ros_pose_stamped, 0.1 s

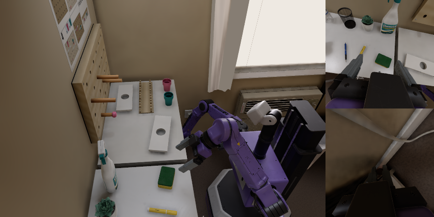R 404 -648 129, 24 -54 -81, -63 55 -55, 18. L 491 185 953, 71 0 -71, 0 -100 0, 94. Base. Camera 586 750 1723, -4 -74 -67, -100 6 -2
right_pose: {position: {x: 0.4036, y: -0.6475, z: 0.1291}, orientation: {x: -0.360, y: 0.880, z: -0.310, w: 0.010}}
right_gripper: {position: 0.0176}
left_pose: {position: {x: 0.4905, y: 0.1852, z: 0.9527}, orientation: {x: -0.923, y: 0.001, z: -0.384, w: 0.000}}
left_gripper: {position: 0.0940}
base: {forward: 0.0000, left: 0.0000, turn_left: 0.000}

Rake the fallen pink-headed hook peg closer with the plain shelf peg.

right_pose: {position: {x: 0.3948, y: -0.6461, z: 0.1280}, orientation: {x: -0.352, y: 0.884, z: -0.307, w: 0.002}}
right_gripper: {position: 0.0000}
left_pose: {position: {x: 0.4907, y: 0.1850, z: 0.9527}, orientation: {x: -0.923, y: 0.001, z: -0.384, w: 0.000}}
